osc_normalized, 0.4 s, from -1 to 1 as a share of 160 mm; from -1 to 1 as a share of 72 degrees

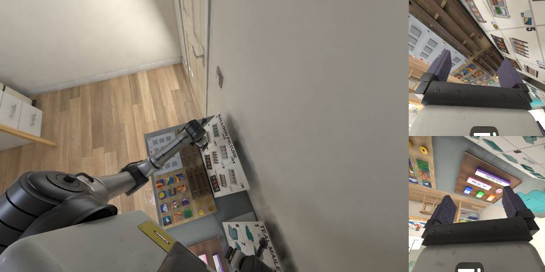R 75 -211 1077, -20 7 -98, -7 -100 -6, 94. L 400 209 1024, 0 0 -100, -3 -100 0, 94. Base. Camera 207 31 1794, 30 20 -93, 56 -83 0

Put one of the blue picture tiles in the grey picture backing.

[0.000, 0.000, 0.000, 0.000, 0.000, 0.000, -1.00, -0.595, 0.048, -0.229, 0.001, -0.001, -0.146, -0.08, 0.000, 0.000, 0.000]
